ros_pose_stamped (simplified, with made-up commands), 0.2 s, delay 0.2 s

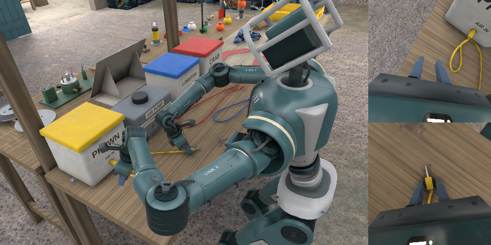R 404 36 15, -29 -32 -90, -75 67 0, 30. L 453 374 130, 36 11 -93, 31 -95 1, 30. Base. Camera -108 785 816, 47 -66 -58, -84 -53 -7
right_pose: {position: {x: 0.4038, y: 0.0363, z: 0.0152}, orientation: {x: 0.399, y: -0.890, z: 0.091, w: 0.202}}
right_gripper: {position: 0.0304}
left_pose: {position: {x: 0.4531, y: 0.3738, z: 0.1304}, orientation: {x: -0.969, y: -0.155, z: -0.190, w: 0.026}}
left_gripper: {position: 0.0304}
base: {forward: 0.0000, left: 0.0000, turn_left: 0.000}

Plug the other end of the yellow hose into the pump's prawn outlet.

right_pose: {position: {x: 0.4038, y: 0.0362, z: 0.0151}, orientation: {x: 0.398, y: -0.890, z: 0.092, w: 0.201}}
right_gripper: {position: 0.0004}
left_pose: {position: {x: 0.4535, y: 0.3740, z: 0.1300}, orientation: {x: -0.969, y: -0.155, z: -0.189, w: 0.026}}
base: {forward: 0.0001, left: 0.0000, turn_left: 0.000}
